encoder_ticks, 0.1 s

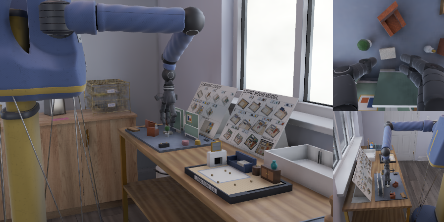R joints 90 4 -113 101 -67 -4 85, 615 153 76, -1 1 -100, -19 98 1, 57, tips 0 -41 176, 15 39 178, -15 39 178. Torso joints 813. Base. Camera 196 -1858 508, 19 96 -18, 98 -20 -2
3074,2094,758,3193,1290,2006,3016,57,0,-41,176,15,39,178,-15,39,178,813,0,0,2048

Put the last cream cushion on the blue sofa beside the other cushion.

3064,2096,761,3190,1286,1997,3011,57,0,-41,176,15,39,178,-15,40,178,819,0,0,2048
